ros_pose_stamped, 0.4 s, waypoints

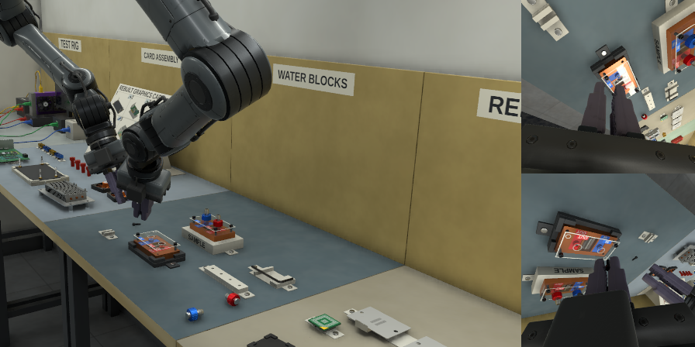R 246 -12 116, 20 50 -84, -65 71 27, 7. L 262 106 113, 17 -44 -88, 72 -55 42, 12. Base. Camera -278 -1084 505, 59 76 -25, 79 -61 3
right_pose: {position: {x: 0.2464, y: -0.0124, z: 0.1155}, orientation: {x: -0.317, y: 0.905, z: 0.213, w: 0.186}}
right_gripper: {position: 0.0070}
left_pose: {position: {x: 0.2620, y: 0.1063, z: 0.1133}, orientation: {x: 0.880, y: 0.407, z: -0.017, w: 0.244}}
left_gripper: {position: 0.0124}
base: {forward: 0.0000, left: 0.0000, turn_left: 0.000}

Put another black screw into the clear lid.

right_pose: {position: {x: 0.2591, y: -0.0291, z: 0.1054}, orientation: {x: -0.625, y: 0.764, z: 0.080, w: 0.135}}
right_gripper: {position: 0.0003}
left_pose: {position: {x: 0.2996, y: 0.1691, z: 0.0901}, orientation: {x: 0.980, y: 0.171, z: 0.017, w: 0.102}}
base: {forward: -0.0001, left: 0.0001, turn_left: 0.000}
